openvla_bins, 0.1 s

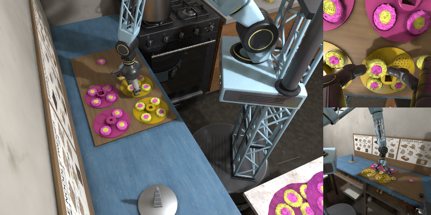R -157 -104 1298, -1 64 77, -47 -68 56, 48, tips 0 -37 159, 30 118 163, 0 34 160, -30 114 166. Base. Camera 947, -1 -66 -75

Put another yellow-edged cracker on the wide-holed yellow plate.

128 131 131 128 128 128 55 128 128 128 128 128 128 128 128 128 128 128 128 128 128 128
